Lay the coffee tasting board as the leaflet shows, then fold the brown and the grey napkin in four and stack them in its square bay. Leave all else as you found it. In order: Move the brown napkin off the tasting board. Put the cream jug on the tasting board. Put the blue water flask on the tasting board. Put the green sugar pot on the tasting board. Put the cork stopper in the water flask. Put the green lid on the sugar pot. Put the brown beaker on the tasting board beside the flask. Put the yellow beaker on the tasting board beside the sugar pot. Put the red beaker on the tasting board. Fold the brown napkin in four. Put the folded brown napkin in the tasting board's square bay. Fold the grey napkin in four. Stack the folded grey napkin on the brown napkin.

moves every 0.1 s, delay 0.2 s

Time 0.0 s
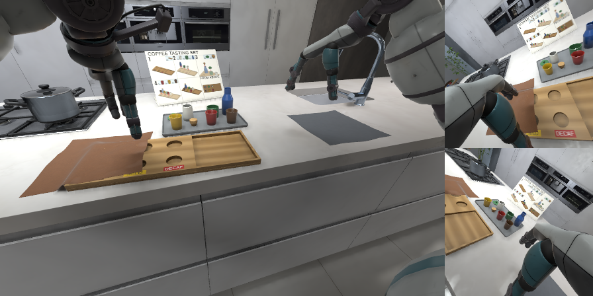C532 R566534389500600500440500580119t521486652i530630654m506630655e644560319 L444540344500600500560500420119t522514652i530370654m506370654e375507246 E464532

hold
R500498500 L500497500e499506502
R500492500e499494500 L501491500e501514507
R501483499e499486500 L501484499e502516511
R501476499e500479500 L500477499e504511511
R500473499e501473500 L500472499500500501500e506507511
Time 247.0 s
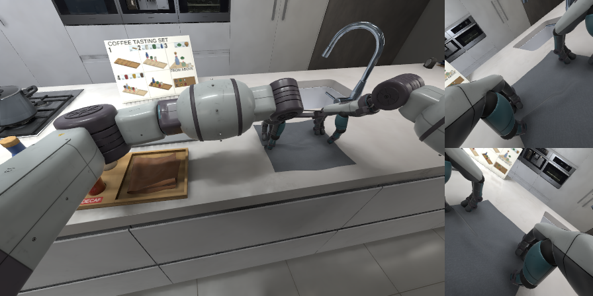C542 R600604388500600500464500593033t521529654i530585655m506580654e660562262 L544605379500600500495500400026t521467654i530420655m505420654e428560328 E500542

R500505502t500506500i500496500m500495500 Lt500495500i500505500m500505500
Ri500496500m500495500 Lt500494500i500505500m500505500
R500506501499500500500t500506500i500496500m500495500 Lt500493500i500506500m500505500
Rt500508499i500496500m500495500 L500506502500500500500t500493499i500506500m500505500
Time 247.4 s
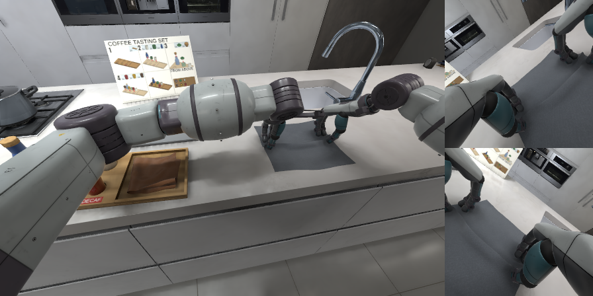C542 R599604388500600500464500593024t521532654i530579654m506573654e659562262 L544605378500600499495499400014t521462654i530428655m506427654e428560328 E500542

R501506501t500508499i500496500m500495500 L500506502t500492499i500506500m500505500
Rt500507499i500495500m500495500 L500505501499500500500t501492500i500506500m500505500
Rt500505500i500495500m500495500 Lt501494500i500506500m500505500
Rt500504500i500495500m500495500 Lt500493500i500506499m500506500
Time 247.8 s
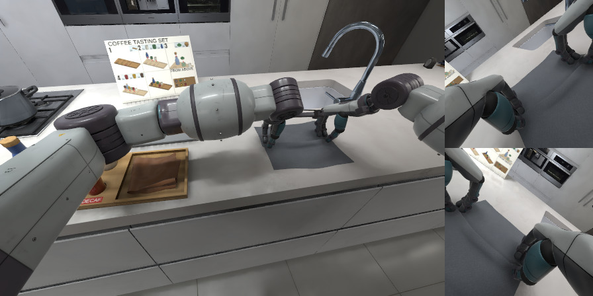C542 R599604388500600499464500593012t521539653i530575655m506568655e659562262 L544605378500600499495499400003t521457654i530434655m505432655e428560328 E500542

R501506500t500504500i500495500m500495500 Lt500496499m500501500
Rt500505500i500495500m500496500 L500506501t501485495i499511496m501504498
Rt500505500i500495500 Lt503475490i499517493m501507496
Rt500506500i500494500 L500505501t504468487i499521491m501510495
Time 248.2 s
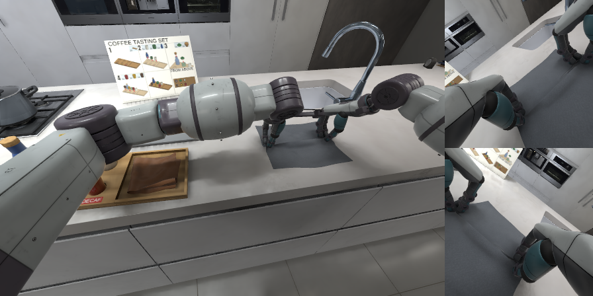C542 R599604388500600500464500593003t521543653i530569655m506563655e659562262 L544605378500600498495498400000t521453654i530437655m505437655e428560328 E500542

Rt500508499i500494499 Lt504472488
Rt500504499i500494499m500498499 L500505501
Rt501515495i499491496m501494497 Li500520491
R500506500t502525491i499485494m501491495
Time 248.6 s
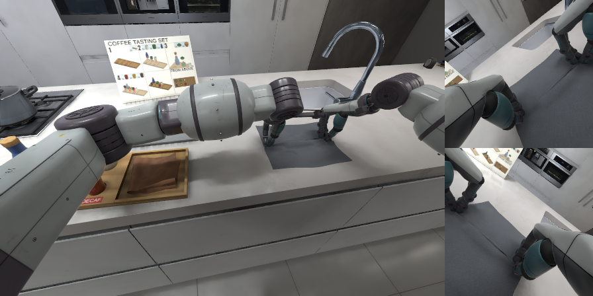C542 R599604388500600499464500593000t521544655i530565655m506563656e659562262 L544605378501600498495498400000t519448652i528438655m506441653e428561328 E500542

Rt503533487i498481491m501489494
hold
R501505501
Ri494484492
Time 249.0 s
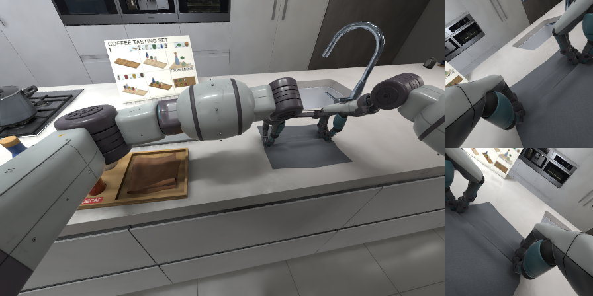C542 R599604388500600499464501593000t523549653i534562654m506558653e659562262 L544605378501600499495499400000t519448652i530439654m506441653e428561328 E500542

hold
Ri496483492
Ri502481492
hold
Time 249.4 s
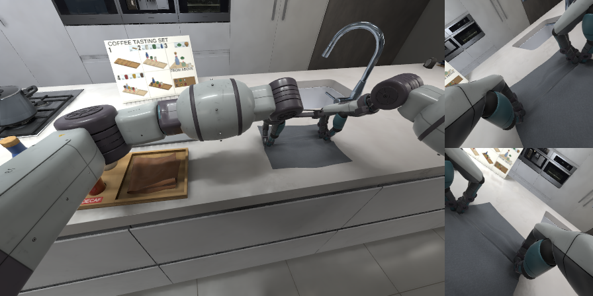C542 R599604388500600500464500593000t520549653i526564654m506558653e659562262 L544605378501600499495499400000t519448652i530439654m506441653e428561328 E500542

Ri493484493
Ri491487494
Ri493485493 L501498501t505478491i498516493m500503498
Ri499482492 L501493501501500501500t503495497i499500499m500492501
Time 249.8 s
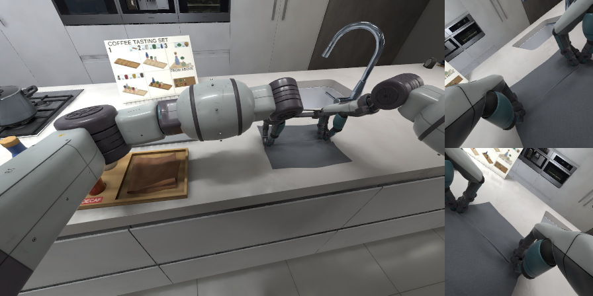C542 R599604388500600499464500593000t521550653i532563655m506558653e659562262 L544605378501600499495499400000t519448652i530439654m506441653e428561328 E500542

L501489502t502516501i500484500m500481502
L501486505t503521501i501480500m499477501
L501488507i501482501m500483501
Ri493485492 L500493505t500511500i501488500m500490500
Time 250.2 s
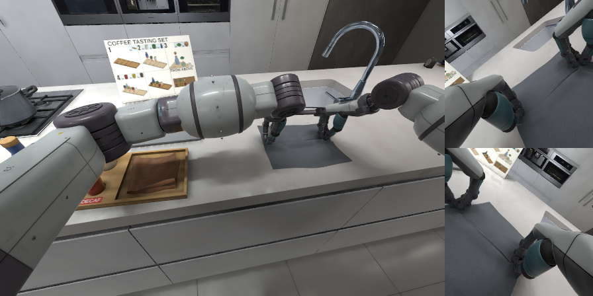C542 R599604388500600499464501593000t522550653i535562654m506558653e659562262 L544602378500600500495500400003t520453652i529431654m506429654e429559328 E500542

R500505500i493485493 Lt500504500
L500501501
Ri497482492
hold
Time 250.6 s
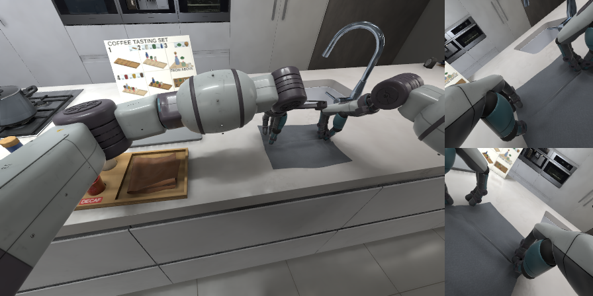C542 R599604388500600499464501593000t521550653i532563655m506558653e659562262 L544599380500600500495499400033t521469653i530415655m506415654e429558329 E500542

Ri494484492
Ri491487494
Ri493485493
Ri500482492 L501502501
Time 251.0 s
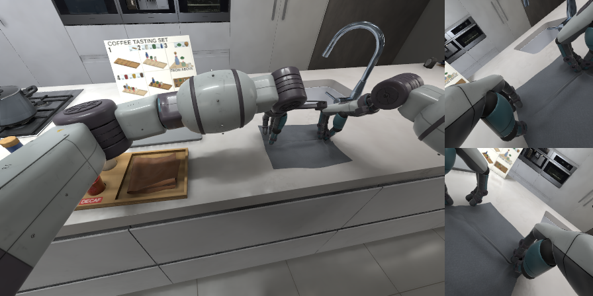C542 R599604388500600499464501593000t521550653i531563654m506558653e659562262 L544600380500600500495500400034t522469653i530415655m506415654e429558329 E500542

hold
hold
hold
hold
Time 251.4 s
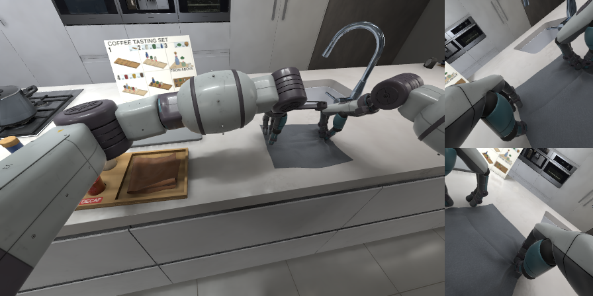C542 R599604388500600499464500593000t519550653i526563654m505559653e659562262 L544600380500600499495499400034t522469653i530415655m506415654e429558329 E500542

hold
L503502500498499500500t500503500i500497500m500497500
L507505499496497500500
L510507497493497500500
L512508496492497500500
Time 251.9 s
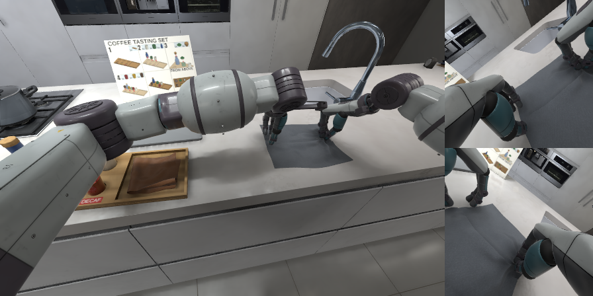C542 R599604388500600499464500593000t519550653i526563654m505559653e659562262 L545600380500600498496498400037t521470653i530413655m506413654e431558329 E500542

L510509497494497500500
L506512498496498500500
L503511499
L501508500
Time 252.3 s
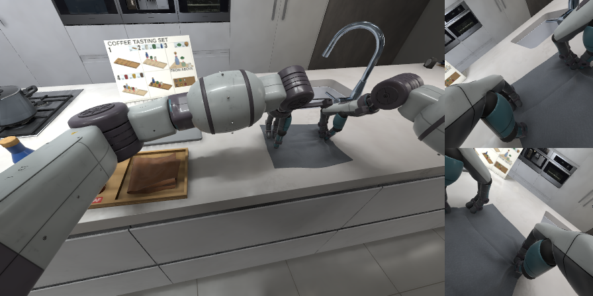C542 R599604388500600499464500593000t519550653i527563654m505559653e659562262 L548604378500599489501489401040t521472653i530412655m506412654e436561329 E500542

hold
L500505500
L500504500499500501500
hold
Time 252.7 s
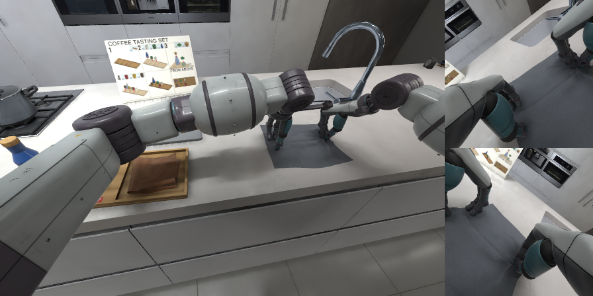C542 R599604388500600500464500593000t519550653i526563654m505559653e659562262 L549605378501599489501489401039t521472653i530412654m506412654e437561329 E500542

hold
L500504501m500499501
L500505504i499499501
L500505508
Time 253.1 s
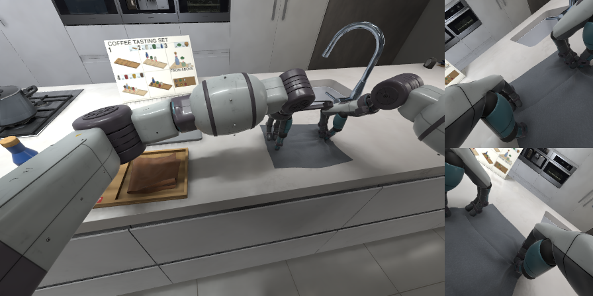C542 R599604388500600500464500593000t519550653i526563654m505559653e659562262 L549605378500599489501489401039t521472653i530412654m506412654e437561329 E500542

L500505512
L499506515500500500500i500495501m501498501
L499507515502500500500i500494501
L499507513504500500500i501493501
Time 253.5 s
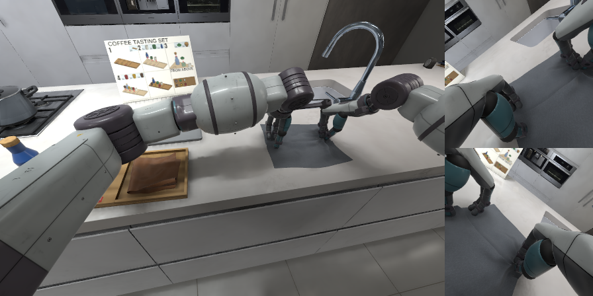C542 R599604388500600500464500593000t519550653i526563654m505559653e659562262 L549605381500599488501488401037t521472653i529416654m506413654e437561329 E500542

L499507510505500501500i501492501m500496501
L500507507505500501500i501491501
L500507504505500500500
L500506502504500500500i500492501m499497501
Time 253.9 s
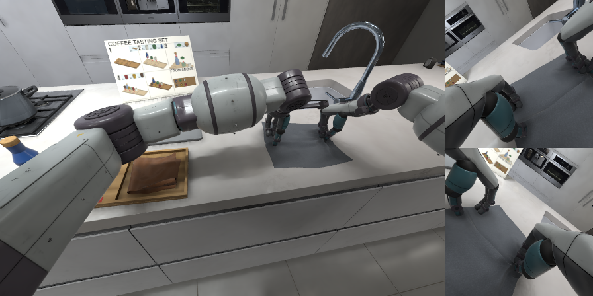C542 R599604388500600500464500593000t519550653i526563654m505559653e659562262 L549605385500600495501495400038t521472653i530414654m507413654e437561329 E500542

hold
hold
Li500496501
Li500497501m500498501
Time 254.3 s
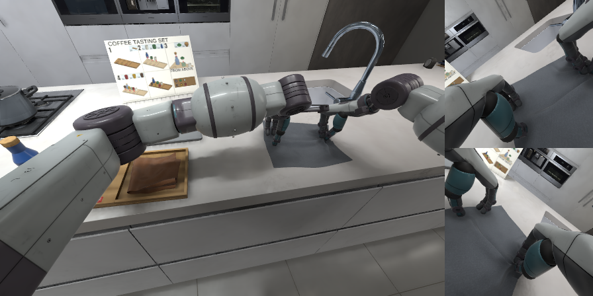C542 R599604388500600500464500593000t519550653i526563654m505559653e659562262 L549605386500600500500500400041t521472653i530410655m506411655e437561329 E500542

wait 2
L499506501500500501500i500498500
L499506501502500501500
L499506501503500500500m500499501
Li500501500
L499506501t500499500i500503499m500502499
Lt500495500i500505499m500503499
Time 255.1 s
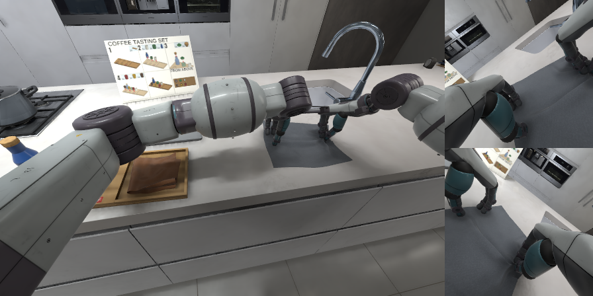C542 R599604388500600500464500593000t519550653i526563654m505559653e659562262 L549605386500600503500503400043t522473653i530408655m506410655e436562329 E500542

Lt500494499i500505499m500504498
L500505502t499501500i500500501m500499500
Lt499501500i500499500m500499500
hold
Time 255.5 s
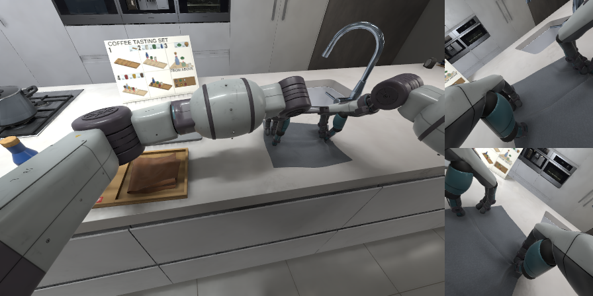C542 R599604388500600500464500593000t519550653i526563654m505559653e659562262 L549605385500600502500502400038t522472653i530413654m506412654e436562329 E500542

hold
hold
L500506501500500500500
L500506501499500500500
Lt499501501
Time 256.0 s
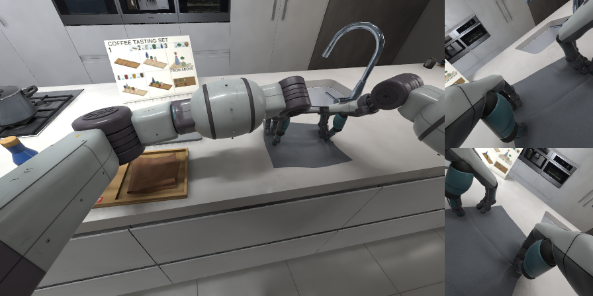C542 R599604388500600500464500593000t519550653i526563654m505559653e659562262 L549605386500600502500502400040t522472653i530412654m506411654e436562329 E500542

L500505502
hold
hold
hold
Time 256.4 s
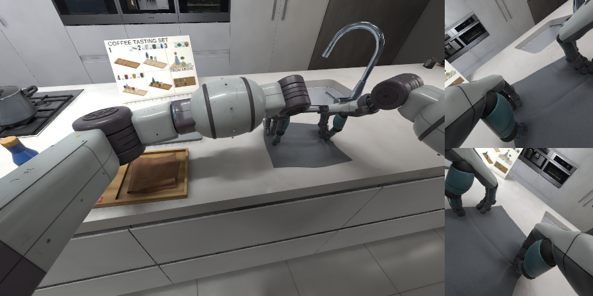C542 R599604388500600500464500593000t519550653i526563654m505559653e659562262 L549605386501600501500501400040t521472653i530412654m506411654e436562329 E500542

L499506501500500501500
hold
L500505501t499501500
L500505501500500500500
hold
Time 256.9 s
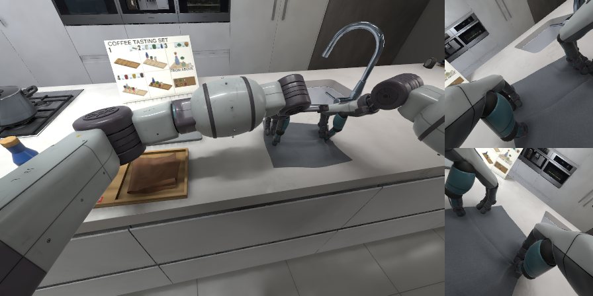C542 R599604388500600500464500593000t519550653i526563654m505559653e659562262 L549605386500600500501500400040t522472654i530412654m506411654e436562329 E500542

hold
L500505501500500501500t500497500i500501501m500502501
L500506501t500494499i500503500m500504500
Lt500494500i500504500m500505500
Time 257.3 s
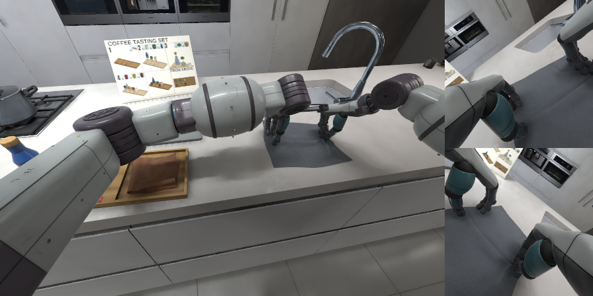C542 R599604388500600500464500593000t519550653i526563654m505559653e659562262 L549605386500600499501499400040t521472654i530412654m506412654e437562329 E500542

L499506500t500495500i500505500m500505500
Lt500496500m500504500
Lt500495500i500505500m500505500
Lt500495500i500505500m500505500
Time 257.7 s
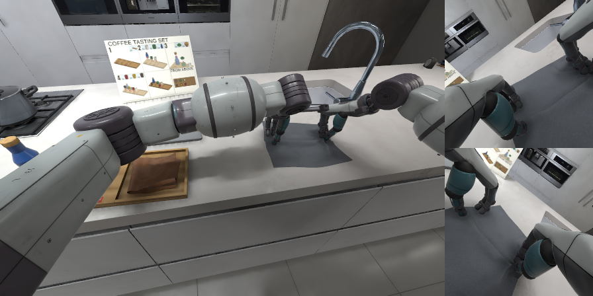C542 R599604388500600500464500593000t519550653i526563654m505559653e659562262 L549605386500600499501499400031t522468654i530416655m506417654e437562329 E500542

Lt500494500i500505500m500505500
L500506502500500500500t500493499i500505500m500505500
L500506502t500492499i500505500m500505500
Lt500491499i500505500m500505500
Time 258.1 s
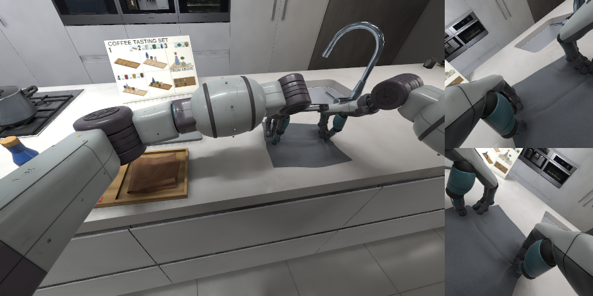C542 R599604388500600500464500593000t519550653i526563654m505559653e659562262 L549605386500600499501499400024t522467654i530421655m506423654e437562329 E500542

L500506501500500501500i500505500m500505500
L500506500t500495500i500505500m500505500
Lt500495500i500505500m500505500
L499506500499500500500t500494500i500505500m500505500
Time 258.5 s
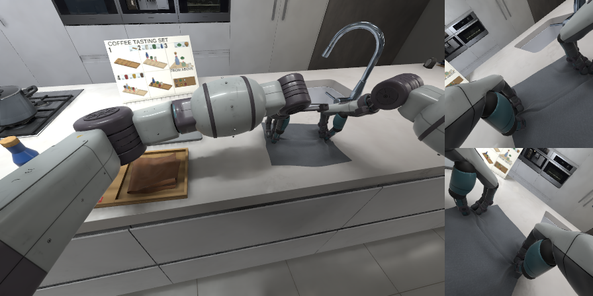C542 R599604388500600500464500593000t519550653i526563654m505559653e659562262 L549605386500600499501499400011t522459653i530427655m506429654e437562329 E500542

Lt500494500i500506500m500505500
Lt500493499i500506500m500505500
Lt500492499i500506500m500505500
L500506502t500491499i500505499
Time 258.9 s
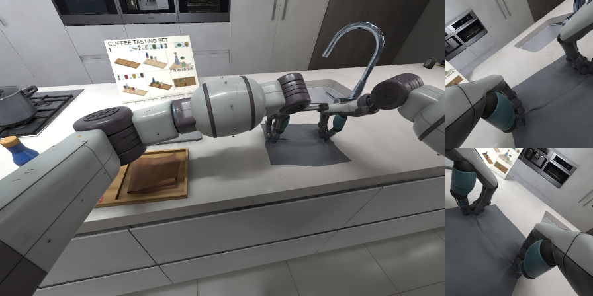C542 R599604388500600500464500593000t519550653i526563654m505559653e659562262 L549605385501600498501498400001t522456654i530434655m506435654e437562329 E500542

hold
L500506501t500492498i500504499
Lt501481494i499508497m500505498
L499506501500500500500t503471489i499515494m501508496
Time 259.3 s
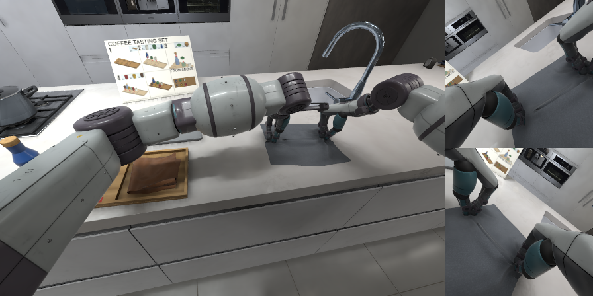C542 R599604388500600500464500593000t519550653i526563654m505559653e659562262 L549605385501600498501498400000t521455655i530439654m506438655e437562329 E500542

L499506501499500500500t504466486i498519491m501510494
Lm501509495
Li496516492
Lt504470487
hold
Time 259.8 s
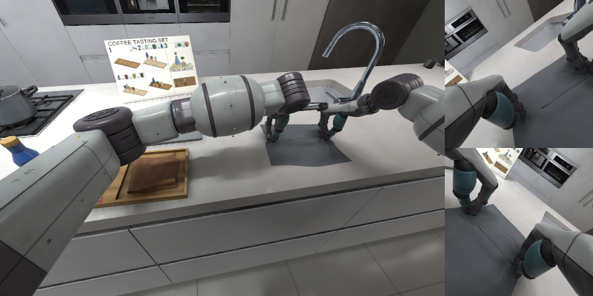C542 R599604388500600500464500593000t519550653i526563654m505559653e659562262 L549605385501600497501497400000t521450654i532442654m505440654e437562329 E500542

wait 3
L501496501
L501491501
L501485501
L500484501
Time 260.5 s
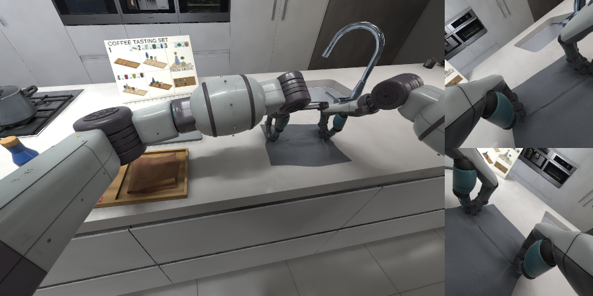C542 R599604388500600500464500593000t519550653i527563654m505559653e659562262 L549604385501600497501497400000t520449653i532441654m505440654e437562329 E500542

L499489501
L500496501
hold
hold
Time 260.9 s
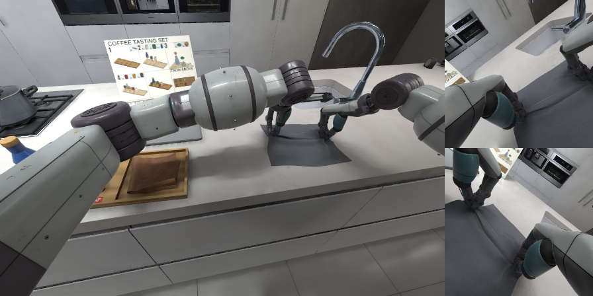C542 R599604388500600499464500593000t519550653i526563654m505559653e659562262 L549599385501600497501497400000t519446652i532441654m505441654e437559329 E500542

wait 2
Lt502502501i498495501m501495501
hold
Lt502502501
Lt502497499i499503498m500500499
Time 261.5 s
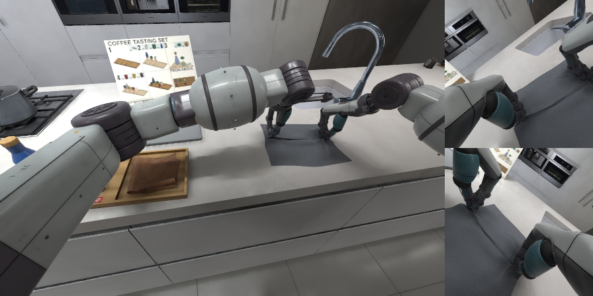C542 R599604388500600499464500593000t519550653i526563654m505559653e659562262 L549598385501600497501497400000t519447653i531437655m505439654e437559329 E500542

Lm500501499
Lt502498499i500502499m500501499
Lt502499500i500501500
hold
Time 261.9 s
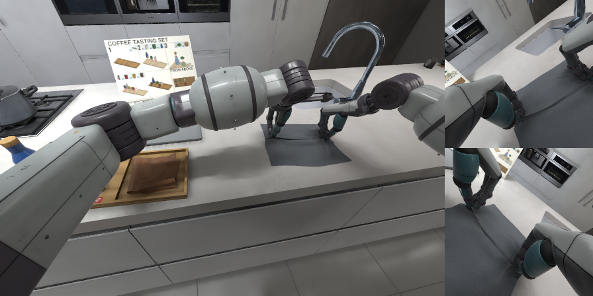C542 R599604388500600499464500593000t519550653i526563654m505559653e659562262 L549599385501600497501497400000t520448653i531435655m506436654e437559329 E500542

hold
Lt501500500
Li500501500m500500499
Lm500500499
Li500501499m500501500
Lt501499499m500501500
hold
Li500501500
R501502500 L500499501t502498500i500502500
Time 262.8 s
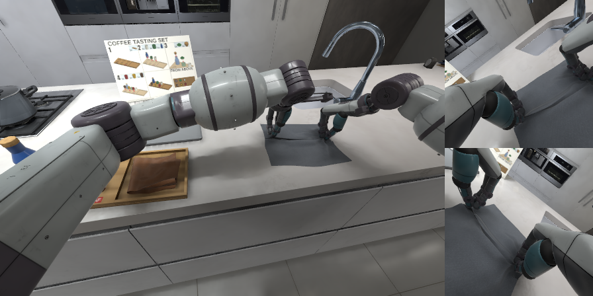C542 R599604388500600499464500593000t519550653i526563654m505559653e659562262 L549599385501600497501497400000t519448653i531435654m506436654e437559329 E500542

R500492502 L500493501
R499480503 L500486502
R497470505 L499479502t501498499e501486502
R497468506 L498477502t501499499i499501499e500484502
R498465509 L498474504
